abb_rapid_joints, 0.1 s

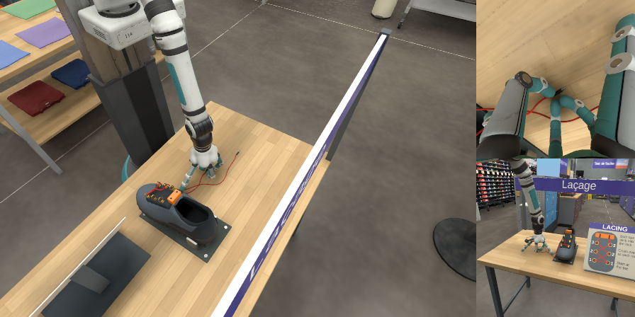R joints 13 68 93 0 19 -28, 559 -118 3, 0 0 -100, 97 26 0, 14, tips 0 -15 132, 113 -36 129, 9 12 133, -9 12 133, -113 -37 129. Torso joints 859. Base. Camera 1028 -482 849, -39 46 -80, 76 65 0
MoveAbsJ [13.4,67.5,93.3,0.0,18.9,-28.4], vmax, fine, tool0;
g_MoveTo 14.0;
Set_thumb [0.0,-15.0,132.5];
Set_index [112.6,-36.3,129.4];
Set_middle [8.8,12.0,132.5];
Set_ring [-9.0,12.2,133.2];
Set_little [-112.6,-36.7,129.3];
Set_torso [858.8];
Set_base [0.0,0.0,0.0];

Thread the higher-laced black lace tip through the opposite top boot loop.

g_MoveTo 3.6;
Set_thumb [0.0,-9.8,132.5];
Set_index [112.9,-36.3,129.2];
Set_middle [6.3,8.5,132.5];
Set_ring [-5.0,7.2,132.2];
Set_little [-112.9,-36.8,129.0];
Set_base [0.0,-0.1,0.0];
